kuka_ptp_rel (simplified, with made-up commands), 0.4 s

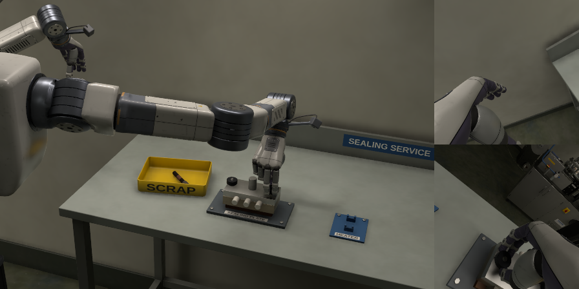R joints 46 79 -55 66 -98 115 -7, 327 -657 83, 0 0 -100, -99 16 0, 19, tips 9 30 123, 25 65 125, 6 64 125, -10 43 56, -22 42 51. L joints 75 11 -61 88 38 -98 59, 625 -10 252, 0 0 -100, -100 0 0, 96, tips 15 12 123, 21 -106 124, 4 -106 125, -13 -107 122, -28 -104 102. Torso joints 741. Base. Camera -1049 -684 888, 89 12 -45, 14 -99 3

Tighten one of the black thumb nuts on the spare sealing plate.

R: PTP_REL {A1 1.62, A2 -0.84, A3 -0.89, A4 -5.66, A5 5.75, A6 0.08, A7 8.20}
R: GRIP(1.4)
R: SET_thumb({thumb_x 2.9, thumb_y 0.0, thumb_z 0.7})
R: SET_index({index_x -0.3, index_y -3.5, index_z -1.4})
R: SET_middle({middle_x 0.3, middle_y 2.5, middle_z 1.4})
L: PTP_REL {A1 0.07, A2 -0.14, A3 -0.05, A4 0.01, A5 -0.04, A6 -0.13, A7 0.09}
SET_base({forward 0.1, left 0.3, turn_left 0.02})
